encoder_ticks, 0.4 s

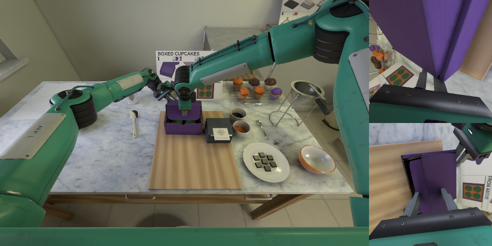R joints 114 9 -126 95 88 -53 -5, 646 -1 172, 38 1 -93, 93 2 38, 52. L joints 80 14 -98 39 -48 62 11, 797 53 85, 2 -65 -76, -1 76 -65, 16. Torso joints 745. Base. Head 0 48. Camera 136 0 634, 67 0 -74, 0 -100 0
3341,2155,612,3126,3049,1440,1988,52,2959,2206,937,2496,1505,2750,2177,16,745,0,0,2048,2047,2593

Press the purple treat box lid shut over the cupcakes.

3308,2160,609,3197,2832,1421,2166,51,2959,2208,937,2498,1505,2748,2177,16,744,0,0,2048,2047,2593
